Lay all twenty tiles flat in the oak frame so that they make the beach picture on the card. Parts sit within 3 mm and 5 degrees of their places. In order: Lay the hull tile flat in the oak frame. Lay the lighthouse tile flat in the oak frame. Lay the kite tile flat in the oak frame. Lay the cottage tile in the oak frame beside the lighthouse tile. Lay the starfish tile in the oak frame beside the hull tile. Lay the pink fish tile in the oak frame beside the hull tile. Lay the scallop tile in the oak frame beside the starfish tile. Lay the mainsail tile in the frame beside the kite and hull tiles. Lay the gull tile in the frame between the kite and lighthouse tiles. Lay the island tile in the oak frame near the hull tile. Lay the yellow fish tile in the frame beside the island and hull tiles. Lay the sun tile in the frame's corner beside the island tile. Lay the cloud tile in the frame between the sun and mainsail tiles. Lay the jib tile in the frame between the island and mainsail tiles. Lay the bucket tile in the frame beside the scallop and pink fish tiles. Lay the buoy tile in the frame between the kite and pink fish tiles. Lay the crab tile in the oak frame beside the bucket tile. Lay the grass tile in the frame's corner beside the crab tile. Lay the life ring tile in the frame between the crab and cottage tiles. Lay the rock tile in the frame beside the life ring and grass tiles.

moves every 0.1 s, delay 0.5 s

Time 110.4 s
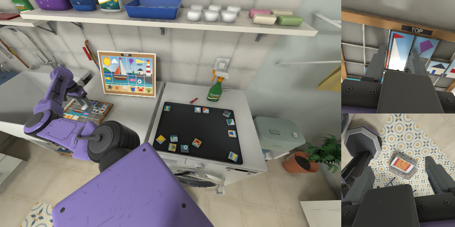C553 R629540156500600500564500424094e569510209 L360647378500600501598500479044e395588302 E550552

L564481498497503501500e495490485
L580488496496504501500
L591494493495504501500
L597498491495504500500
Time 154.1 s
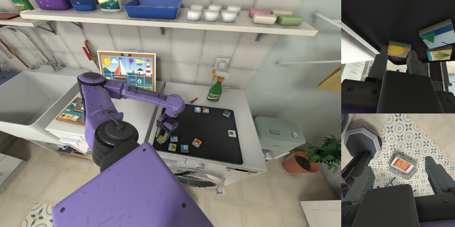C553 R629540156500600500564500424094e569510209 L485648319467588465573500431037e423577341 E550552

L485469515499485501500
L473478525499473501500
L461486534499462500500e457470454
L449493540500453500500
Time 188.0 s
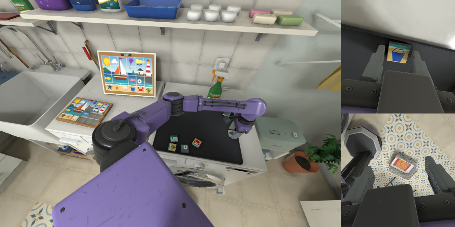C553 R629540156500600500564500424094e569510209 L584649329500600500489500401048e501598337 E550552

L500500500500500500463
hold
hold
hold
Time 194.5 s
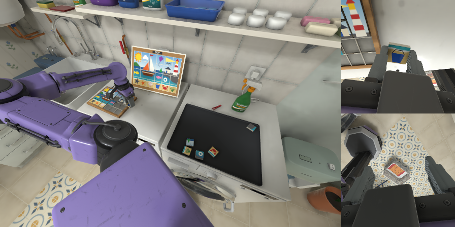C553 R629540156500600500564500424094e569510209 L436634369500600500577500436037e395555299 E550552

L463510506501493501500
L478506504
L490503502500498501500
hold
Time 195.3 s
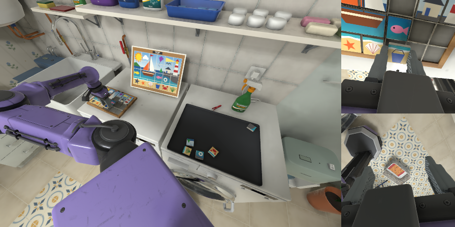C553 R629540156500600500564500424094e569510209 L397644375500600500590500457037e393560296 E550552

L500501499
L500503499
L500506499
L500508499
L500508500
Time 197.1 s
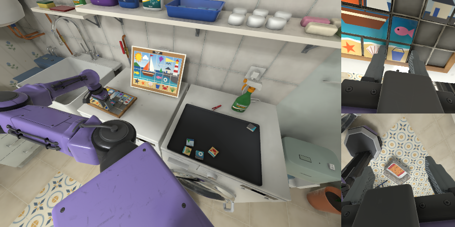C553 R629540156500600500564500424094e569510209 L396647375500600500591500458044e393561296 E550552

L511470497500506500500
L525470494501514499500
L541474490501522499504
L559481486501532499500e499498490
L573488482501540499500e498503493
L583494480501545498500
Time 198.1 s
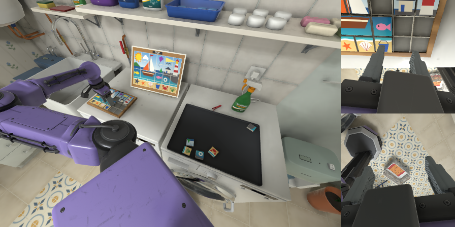C553 R629540156500600500564500424094e569510209 L407635372500600502580501440048e393557292 E550552

L591500476500550497500
L590500475500550497500
L590500473499550497500
L588501471499551498500
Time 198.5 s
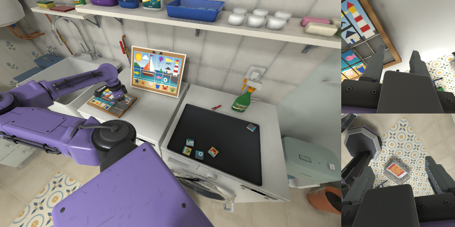C553 R629540156500600500564500424094e569510209 L429634367502600502548501412048e393559293 E550552

L586502467499552498500
L583504463500553499500
L580507458500553499500
L575512451501554500500
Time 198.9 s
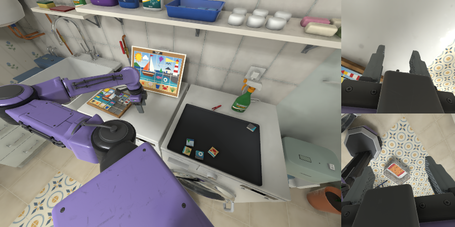C553 R629540156500600500564500424094e569510209 L461634359506600500489500401048e396563305 E550552

L570516446502554500500
L562518441503553500500
L554518439504550500500e573527535
L543516443505543500500
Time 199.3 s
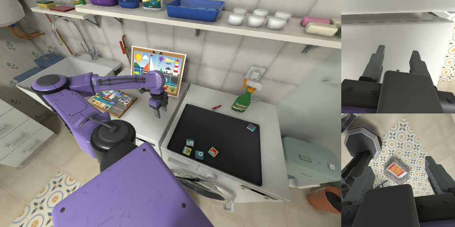C553 R629540156500600500564500424094e569510209 L488634349505600495438500422048e406569326 E550552

L532514451504534499500
L520510466503523499500
L511506479502514499500
hold
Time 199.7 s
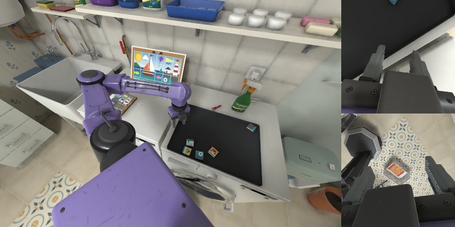C553 R629540156500600500564500424094e569510209 L511639334501600495405500470048e427576343 E550552

L502501496
hold
hold
hold
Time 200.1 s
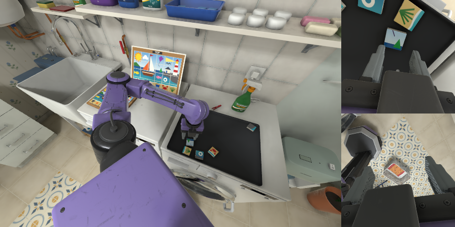C553 R629540156500600500564500424094e569510209 L523643318500600499401500511048e445583351 E550552

hold
L500503500
L500506500
L500510500
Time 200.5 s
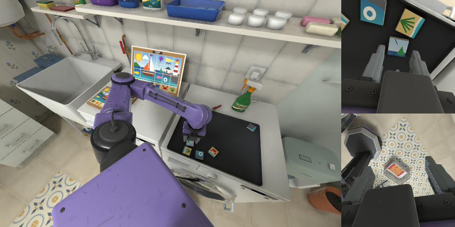C553 R629540156500600500564500424094e569510209 L524644315500600500401500517048e448584351 E550552

L500512500
L500512500
L500511500
L500509500
L500507500
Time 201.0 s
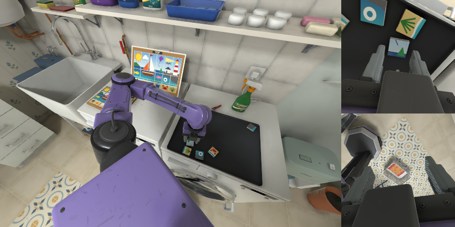C553 R629540156500600500564500424094e569510209 L524644315500600500401500516048e448584351 E550552

hold
L500502500
hold
hold
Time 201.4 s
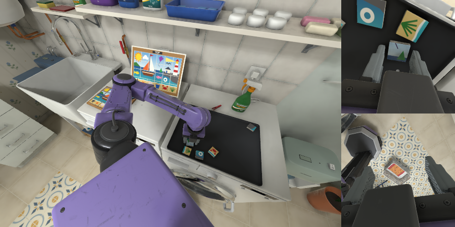C553 R629540156500600500564500424094e569510209 L525648315500600500401500516048e449585351 E550552

L500500500500500500460
L500500500500500500460
L500500500500500500461
hold
hold
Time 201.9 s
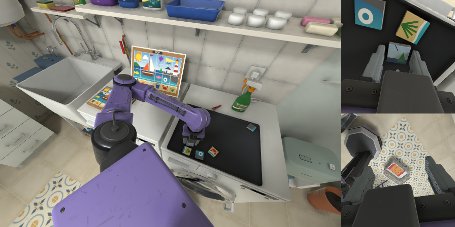C553 R629540156500600500564500424094e569510209 L525650315500600500401500516048e449586351 E550552

hold
L500491500
L500482500
L499470501
L498464504499498500500e495488500
L496464512498493500500
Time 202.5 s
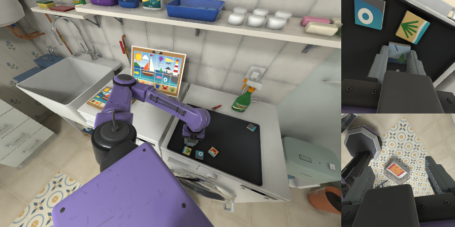C553 R629540156500600500564500424094e569510209 L525650316500600500401500516037e449586351 E550552

L492468523497485501500
L482477539496474501500
L471485551495463500500
L457492560495454499500
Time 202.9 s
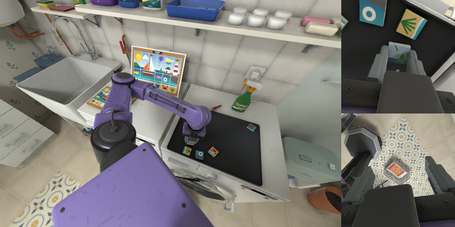C553 R629540156500600500564500424094e569510209 L524644316501600500401501516037e448584351 E550552

L444496563496449499500
L434499561498446499500
L427499557499445500500e433482447
L422500553500445501500e441481444
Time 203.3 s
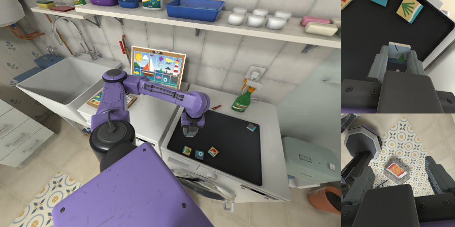C553 R629540156500600500564500424094e569510209 L521635324500600497400500499037e442580350 E550552

L419500551500445501500
L416500549501446502500
L415500547501447502500
L414500545501447503500
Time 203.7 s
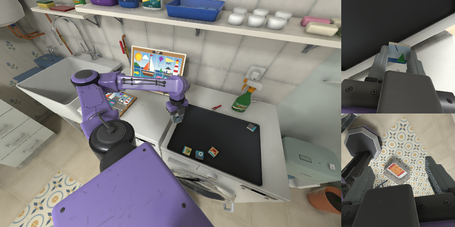C553 R629540156500600500564500424094e569510209 L507633340504600493412501453037e421574340 E550552

L413502544500447503500
L412504543500447503500
L412508542500447503500
L411512542500448503500
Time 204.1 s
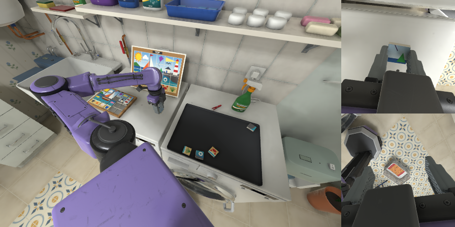C553 R629540156500600500564500424094e569510209 L479633359507600497460500408037e404568322 E550552

L412516541499448503500
L413518540499450503500
L418519537499452503500
L429517532499458503500
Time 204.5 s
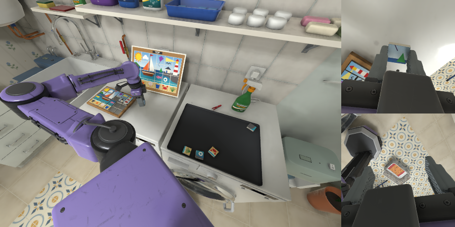C553 R629540156500600500564500424094e569510209 L452634372505600501517500401037e397565309 E550552

L443514526499466502500
L461510518500477502500
L478506511500486501500
L490503505
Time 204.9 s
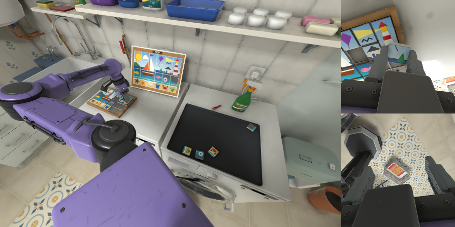C553 R629540156500600500564500424094e569510209 L428638384503600501562499421037e396563307 E550552

hold
hold
hold
L500502500
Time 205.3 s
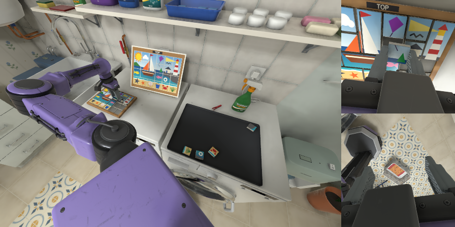C553 R629539156500600500564500424094e569510209 L407643393500600500589500454037e398564312 E550552

L500504500
L501507500
L501508501
L501508500
L500506500
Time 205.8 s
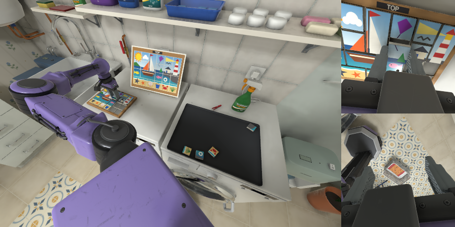C553 R629540156500600500564500424094e569510209 L405643394500600500591500458037e399564313 E550552

L500504500
L500502500
hold
L500501500500500500510
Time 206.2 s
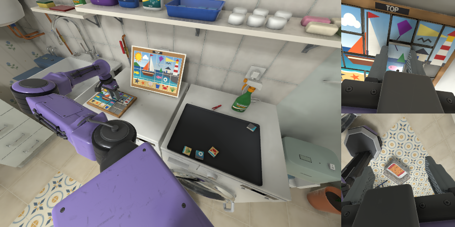C553 R629540156500600500564500424094e569510209 L405645394500600500591500458037e399565314 E550552

L500500500500500500507
L500500500
hold
hold
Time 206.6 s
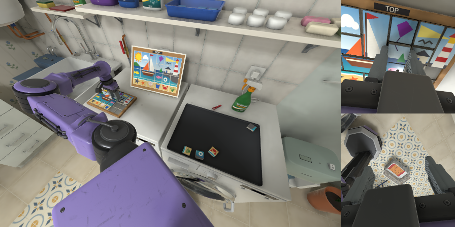C553 R629540156500600500564500424094e569510209 L405647394500600500591500457037e399565314 E550552

hold
L500493500
L501485500
L505475499500502500500
L511470498500504500500
L526470497500508500500
